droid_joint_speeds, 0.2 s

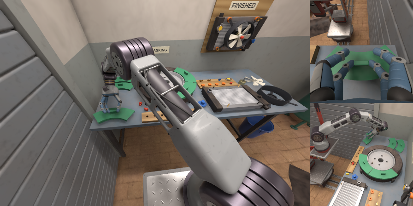R joints -32 63 60 22 97 -64, 735 393 67, -71 0 -71, -1 100 0, 56, tips 18 -36 147, 18 36 147, -18 25 151, -18 -26 151. Torso joints 379. Base. Camera 303 181 551, 69 -8 -72, -11 -99 0

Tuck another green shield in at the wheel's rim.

[-0.13, -0.33, 0.19, -0.56, -0.04, -0.33, 0.55, 0.000, 0.000, 0.000, 0.000, 0.000, 0.000, 0.000, 0.000, 0.000, 0.000, 0.000, 0.000, 0.000, 0.000, 0.000, 0.00]
